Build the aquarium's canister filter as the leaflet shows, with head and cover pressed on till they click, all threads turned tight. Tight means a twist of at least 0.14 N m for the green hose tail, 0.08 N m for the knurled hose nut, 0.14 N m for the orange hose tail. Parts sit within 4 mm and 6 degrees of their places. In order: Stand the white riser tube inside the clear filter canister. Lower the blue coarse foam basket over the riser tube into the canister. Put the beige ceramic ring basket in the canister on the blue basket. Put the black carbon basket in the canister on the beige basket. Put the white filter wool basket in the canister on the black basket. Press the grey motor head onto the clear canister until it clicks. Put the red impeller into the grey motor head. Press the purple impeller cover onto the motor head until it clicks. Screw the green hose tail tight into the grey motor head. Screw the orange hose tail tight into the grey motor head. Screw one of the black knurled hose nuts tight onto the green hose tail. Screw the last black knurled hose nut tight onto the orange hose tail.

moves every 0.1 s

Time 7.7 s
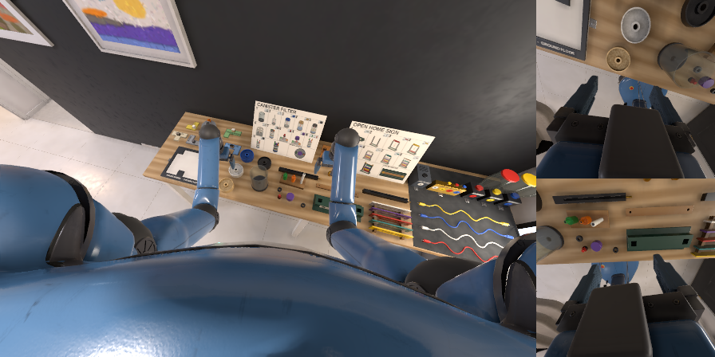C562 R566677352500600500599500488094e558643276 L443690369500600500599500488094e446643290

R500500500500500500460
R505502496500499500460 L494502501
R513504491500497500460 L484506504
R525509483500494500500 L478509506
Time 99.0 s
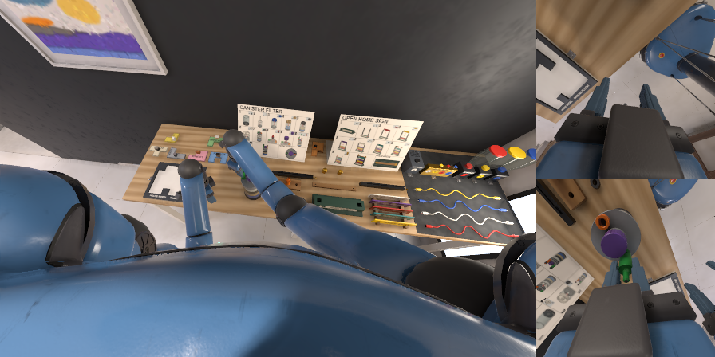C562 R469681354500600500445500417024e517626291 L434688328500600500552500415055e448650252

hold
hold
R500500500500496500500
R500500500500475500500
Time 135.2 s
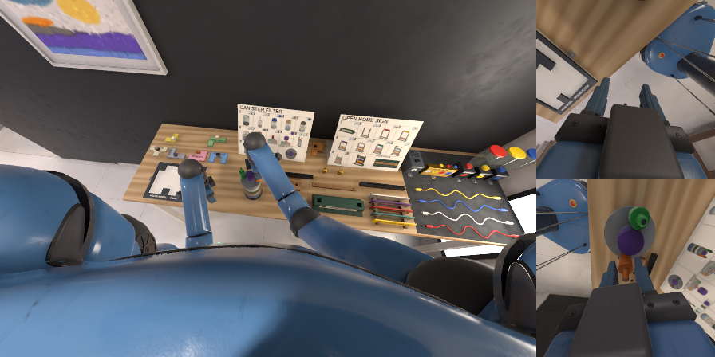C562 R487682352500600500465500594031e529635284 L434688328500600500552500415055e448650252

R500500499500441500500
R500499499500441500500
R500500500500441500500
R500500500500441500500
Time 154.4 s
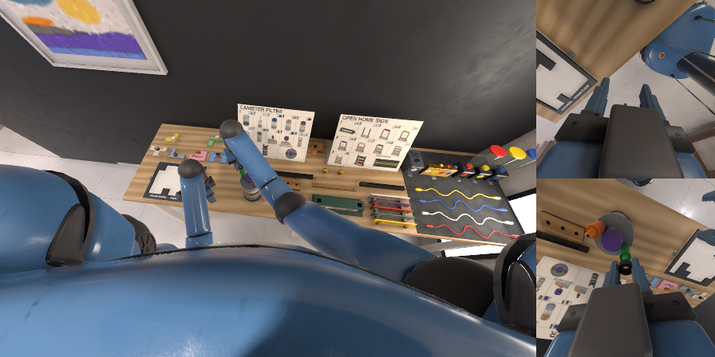C562 R469671355500600500409500459024e517625292 L434688328500600500552500415055e449650252

hold
R501504499
R501509499
R500511499
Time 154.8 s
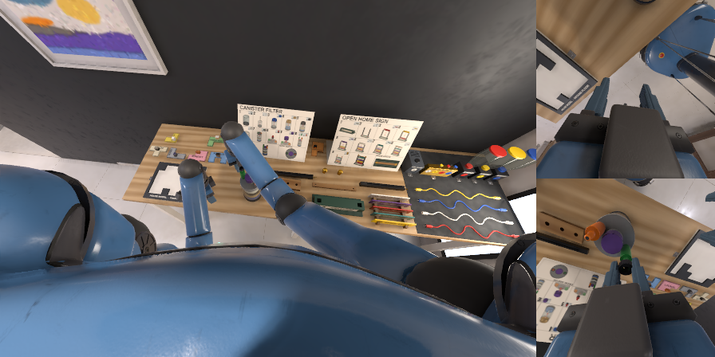C562 R469673355500600499409500459024e517625292 L434688328500600500552500415055e448650252

R500510500
R500510500
R500509500
R500505500
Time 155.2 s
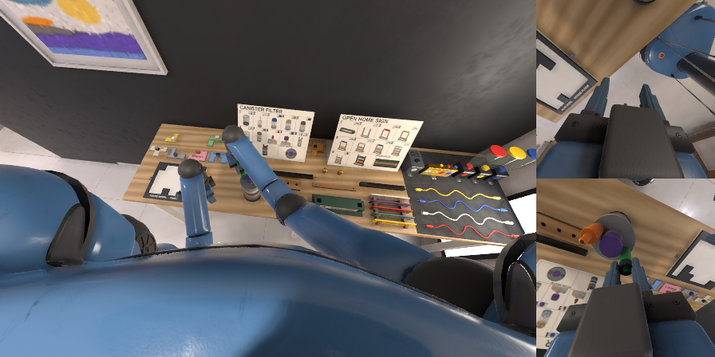C562 R469677355500600500409500459024e517625291 L434688328500600500552500415055e448650252

R500502500501500500507
R501501500500500500506
hold
hold
hold
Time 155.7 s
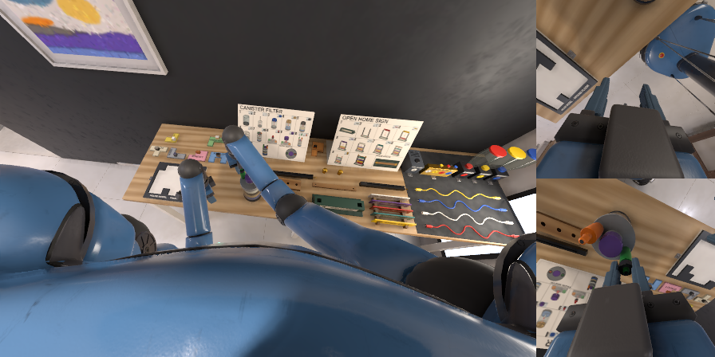C562 R469677355500600500409500459023e517625292 L434688328500600500552500415055e448650252

hold
hold
R500501500500525500500
R500501500500550500500
R501501500500559500500
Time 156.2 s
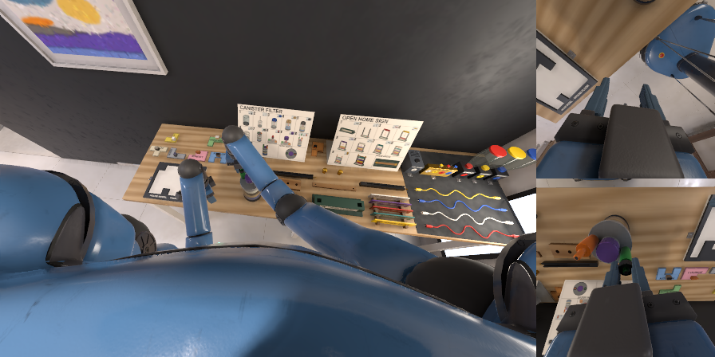C562 R469677355500600500400500505023e517625292 L434688328500600500552500415055e448650252

R501501500500560500500
R501501500500560500500
R501501500500560500500
R501501500500560500500
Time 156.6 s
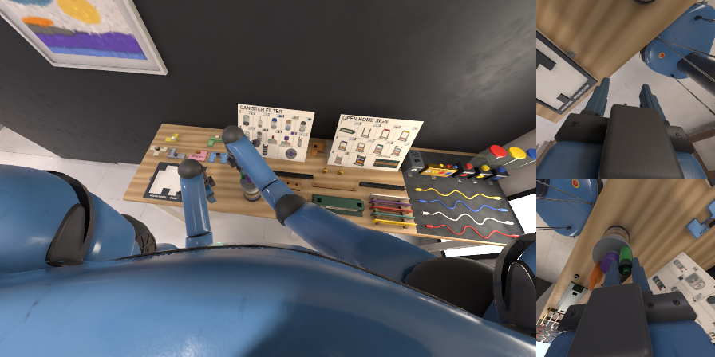C562 R469677355500600500442500581023e517626291 L434688328500600500552500415055e449650252

R501501500500560500500
R501501500500560500500
R502501500500560500500
R502501500500560500500
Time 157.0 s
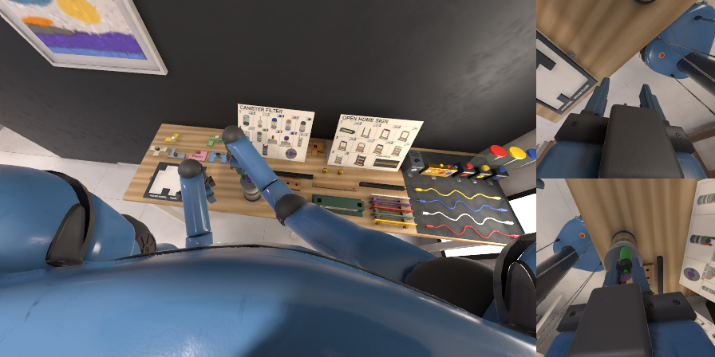C562 R469677355500600500527500596023e518626291 L434688328500600500552500415055e449650252

R502501500499560500500
R502501500499560500500
R502501499500560499500
R501501499500560499500
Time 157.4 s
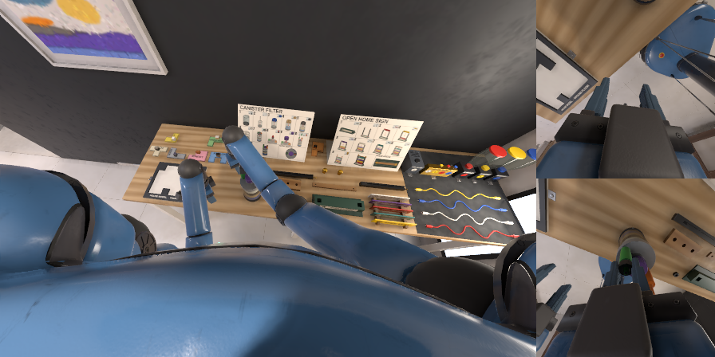C562 R469677355500600500592500539023e518626291 L434688328500600500552500415055e449650252

R501501499500560500500
R502501499499560500500
R502501499499560500500
R501501499500560500500
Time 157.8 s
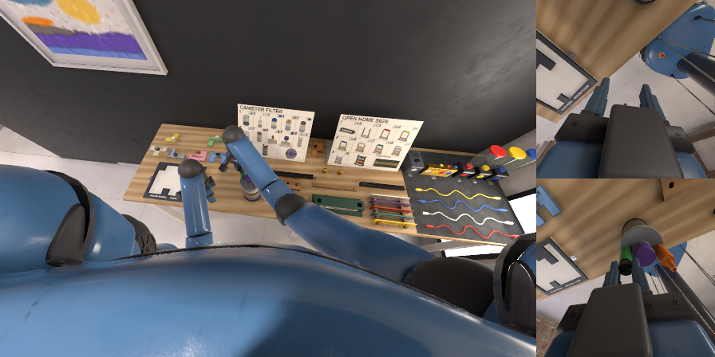C562 R469677355500600500588500453023e518625291 L434688328500600500552500415055e449650252

R501501499500560500500
R501501499500560500500
R501501499500561500500
R501501499500560500500
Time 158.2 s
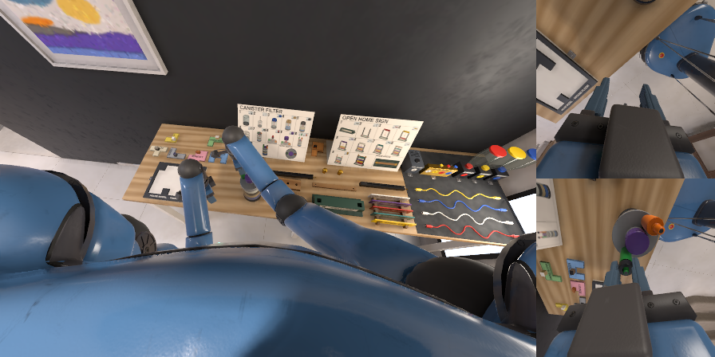C562 R469677355500600500517500401023e517626291 L434688328500600500552500415055e448650252

R501501499500560500500
R500501499500560500500
R500501499500556500510
R500501499500535500509
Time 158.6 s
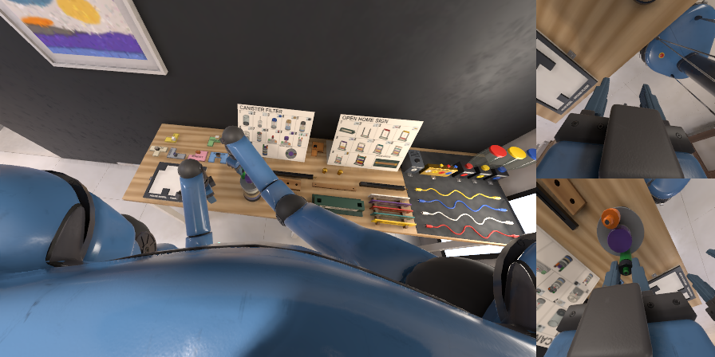C562 R469677355500600500445500417023e517626291 L434688328500600500552500415055e448650252

R500501500500513500500
hold
hold
hold
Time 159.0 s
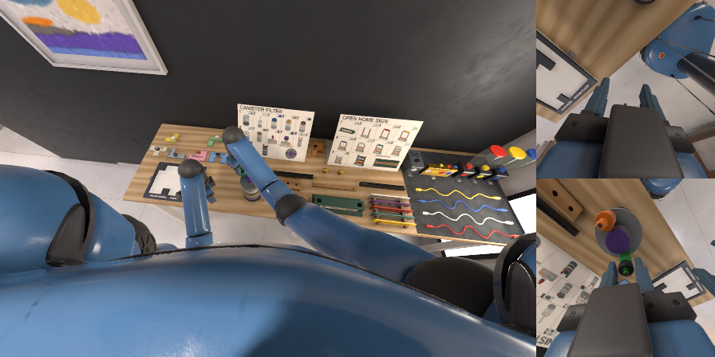C562 R469678355500600500436500423032e517626291 L434688328500600500552500415055e448650252

R500499500500496500500
R501498500500475500500
R501498500500453500500
R500499500500443500500
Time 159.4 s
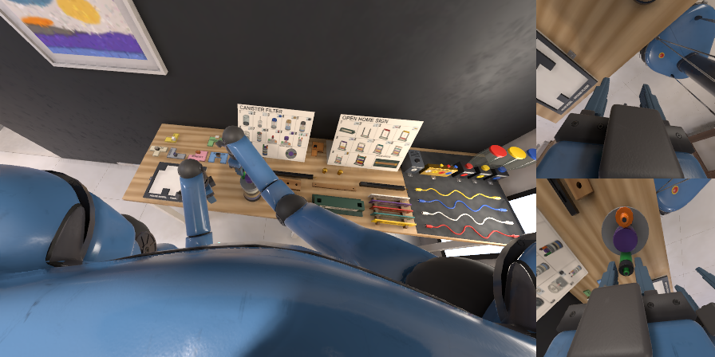C562 R469677355500600500467500405032e517626291 L434688328500600500552500415055e448650252

R500499500500441500500
R500500500500441500500
R500500500500441500500
R500500500500441500500
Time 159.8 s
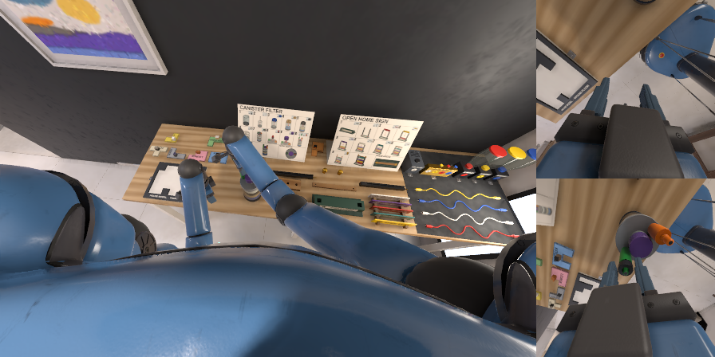C562 R469678355500600500562500422032e517626291 L434688328500600500552500415055e448650252

R500499500500441500500
R500499500500441500500
R500500500500441500500
R500500499500441500500
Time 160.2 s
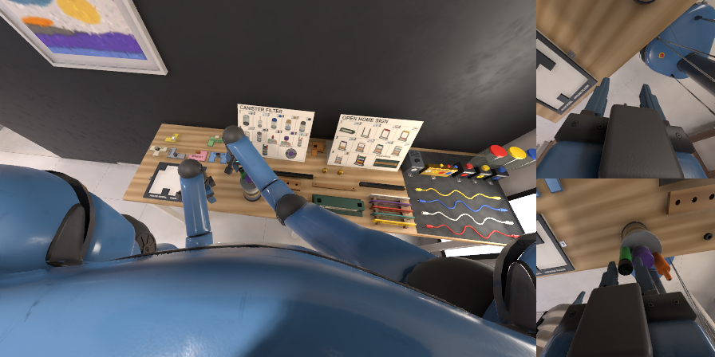C562 R469677355500600500599500489032e517626291 L434688328500600500552500415055e448650252

R500500499500441500500
R500500500500441500500
R500500500500440500500
R500499500500441500500
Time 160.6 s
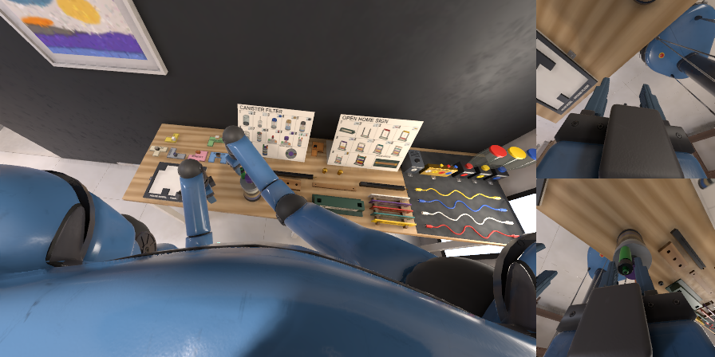C562 R469677355500600500562500578032e517626291 L434688328500600500552500415055e448650252

R500499500500441500500
R500500500501441500500
R501500500501441500500
R500500499500441500500
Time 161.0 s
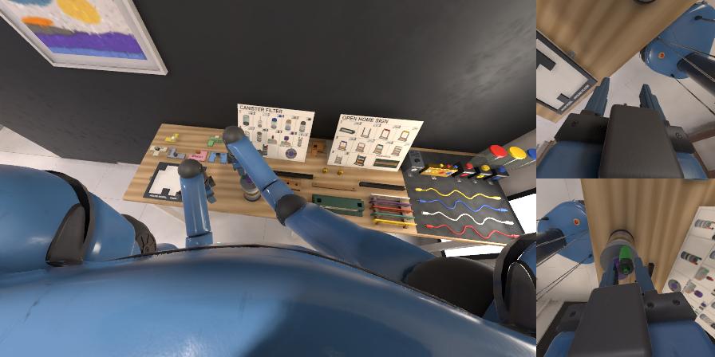C562 R469677355500600500478500598032e518626291 L434688328500600500552500415055e448650252

R500499500500441500500
R500500500500440500500
R500500500500441500500
R500500500500441500500
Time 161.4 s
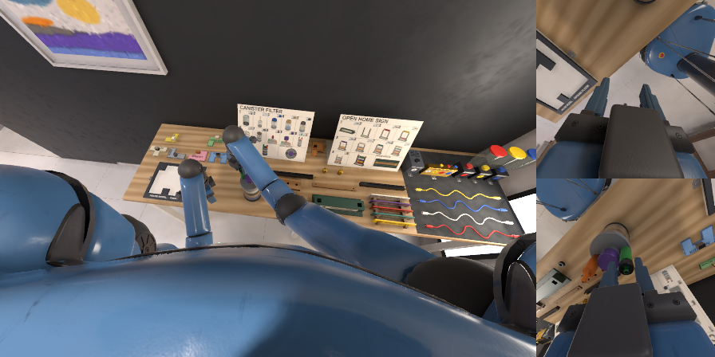C562 R469677355500600500410500544032e517625292 L434688328500600500552500415055e448650252

R500500500501441500500
R500500499501441500500
R500500499500445500488
R500499500500466500500
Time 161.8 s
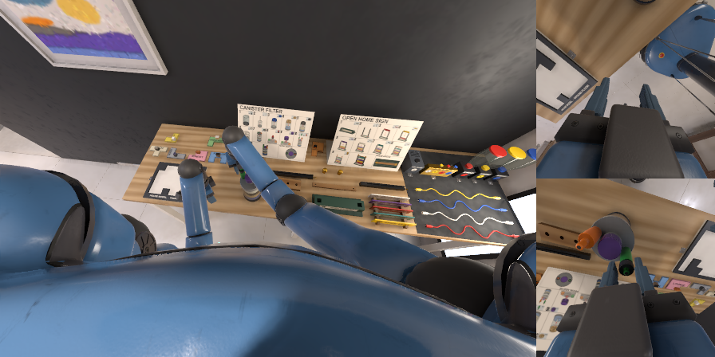C562 R469678355500600500407500464032e517626291 L434688328500600500552500415055e448650252

R500499500500488500500
hold
R501500500
hold
R501500500500500500496
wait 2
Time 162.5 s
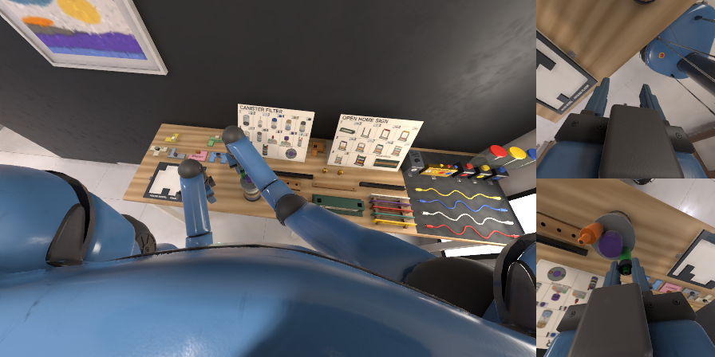C562 R469677355500600500409500459023e517626291 L434688328500600500552500415055e449650252

R501500500500525500500
R501500500500550500500
R501500500500558500500
R501500500500559500500
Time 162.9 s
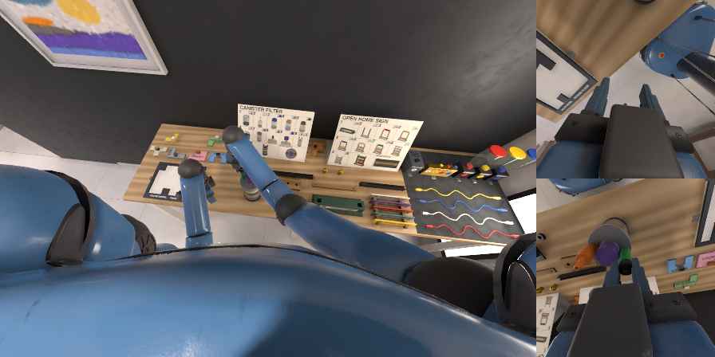C562 R469677355500600500404500528023e518626291 L434688328500600500552500415055e449650252

R500500500500559500500
R500500500500559500500
R501500500500559500500
R501500500500559500500
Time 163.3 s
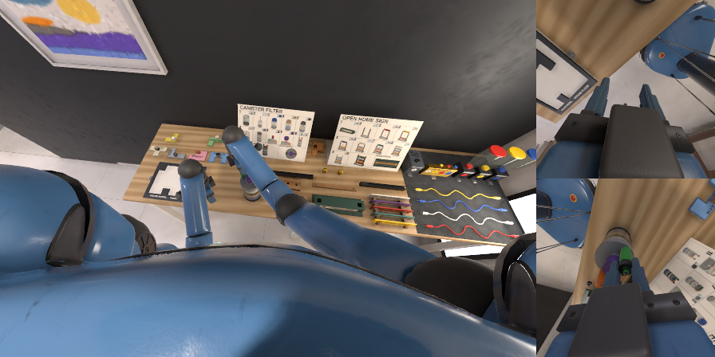C562 R469677355500600500462500592023e518626291 L434688328500600500552500415055e449650252

R501500500500560500500
R501500500500560500500
R501500499500559500500
R501500499500559500500
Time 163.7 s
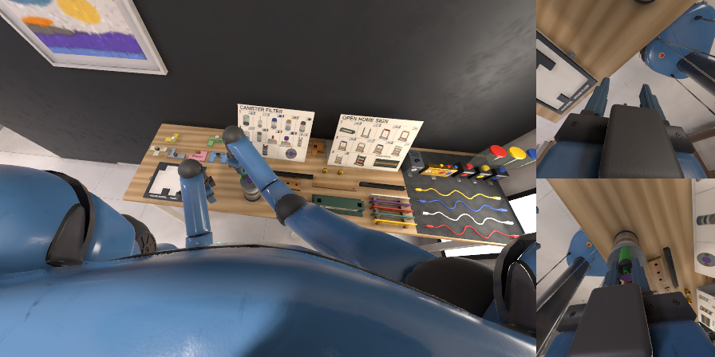C562 R469677355500600500549500587023e518626291 L434688328500600500552500415055e449650252

R500500499500559500500
R500500500500559500500
R500500500500559500500
R501500500500559500500
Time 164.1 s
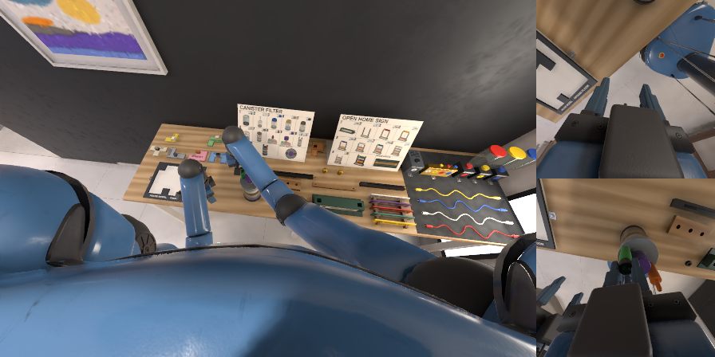C562 R469678355500600500599500517023e517626291 L434688328500600500552500415055e448650252

R501500500500559500500
R501500500500560500500
R501500500500560500500
R501500500500559500500
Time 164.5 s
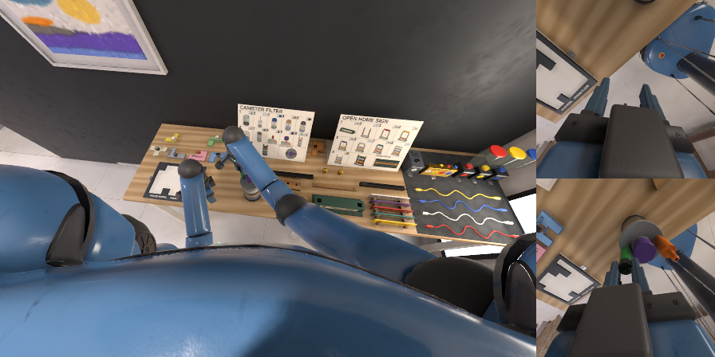C562 R469678355500600500574500433023e518626291 L434688328500600500552500415055e449650252

R501500500500559500500
R501500500500559500500
R501500499500559500500
R501500499500559500500
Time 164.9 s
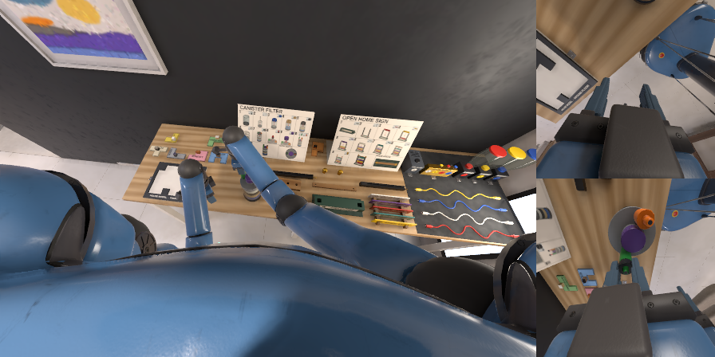C562 R469678355500600500494500400023e518626291 L434688328500600500552500415055e449650252

R501500499499559500500
R501500499499555500510
R501500499500535500500
hold
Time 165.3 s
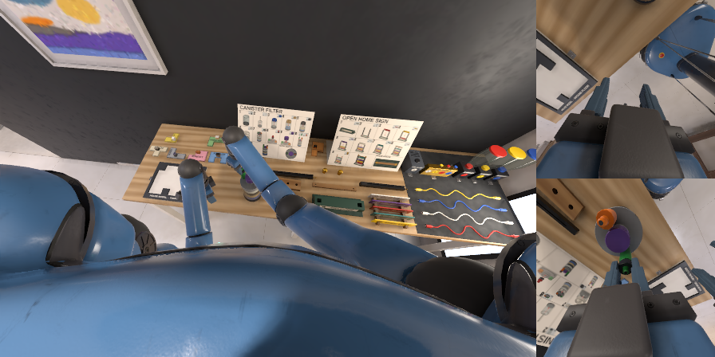C562 R469678355499600501436500423023e518626291 L434688328500600500552500415055e449650252

hold
hold
hold
R499500500500496500500
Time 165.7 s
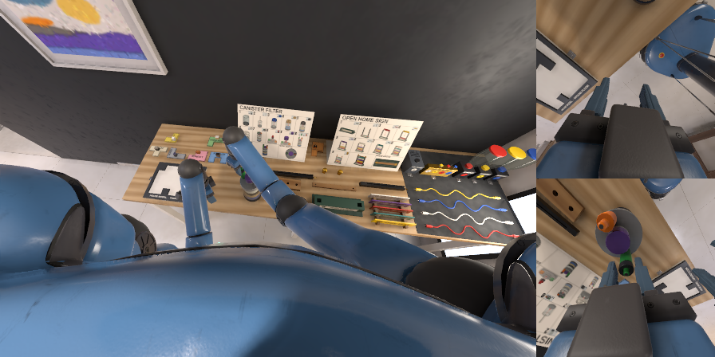C562 R469678355500600500436500423033e518626291 L434688328500600500552500415055e448650252

R499500500500476500500
R500499500500453500500
R500499500500443500500
R500500500500441500500
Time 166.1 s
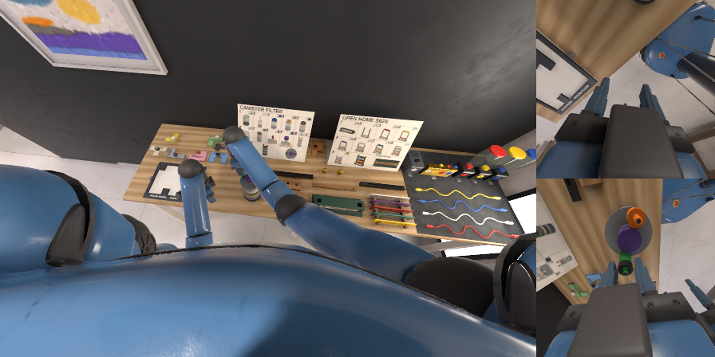C562 R469678355500600500500500400033e518626291 L434688328500600500552500415055e448650252

R500500500500440499500
R500499500500441500500
R500499500500441500500
R501500500500441500500
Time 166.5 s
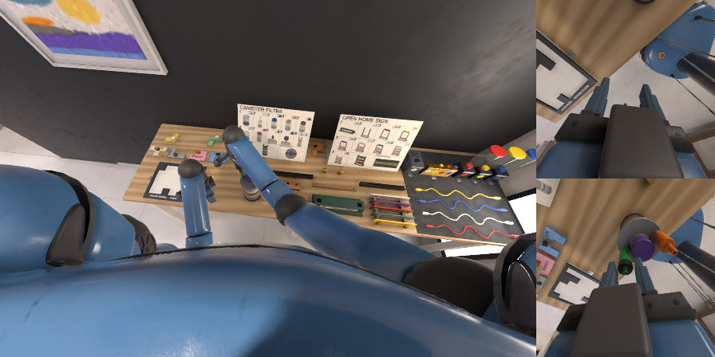C562 R469678355500600500571500429033e517626291 L434688328500600500552500415055e448650252

R500500500500441500500
R500500500500441500500
R500500499500441500500
R500500499500441500500
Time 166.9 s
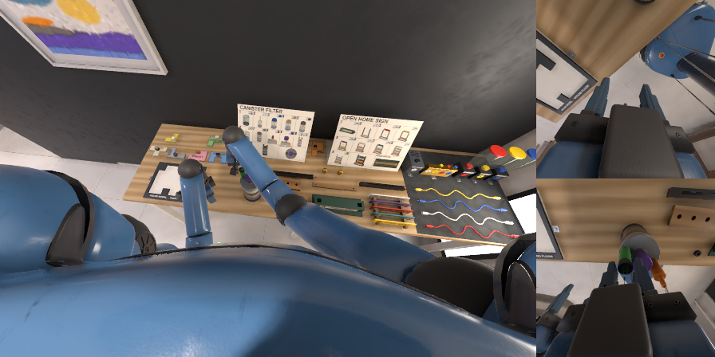C562 R469678355500600500598500522033e517626291 L434688328500600500552500415055e448650252

R500500500500441500500
R500499500500440500500
R500499500500440500500
R500500500500441500500
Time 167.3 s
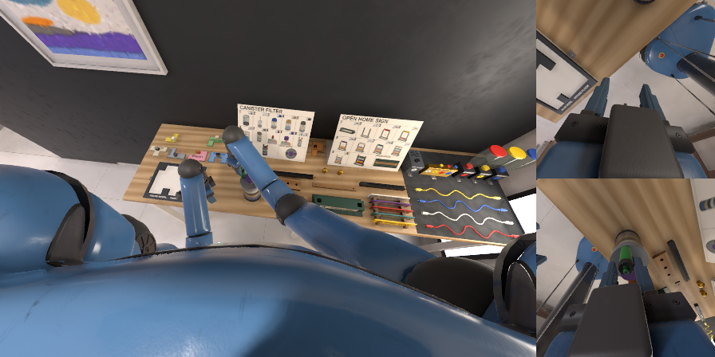C562 R469678355500600500553500585033e517626291 L434688328500600500552500415055e448650252

R500500500500441500500
R500500500501441500500
R500500500501441500500
R500500499500441500500
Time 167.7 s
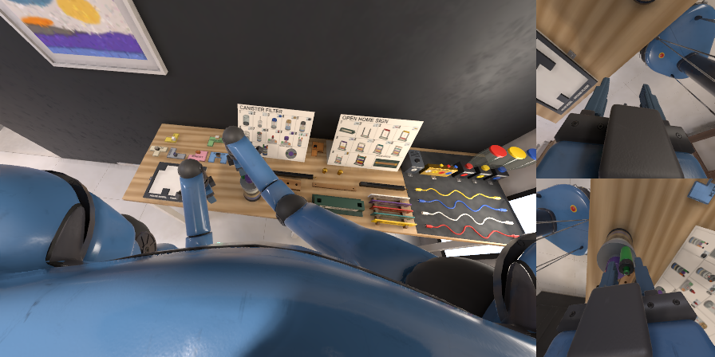C562 R469678355500600500457500590033e517626291 L434688328500600500552500415055e448650252

R500499500500441500500
R500499500500441500500
R500500500500441500500
R500500500500441500500
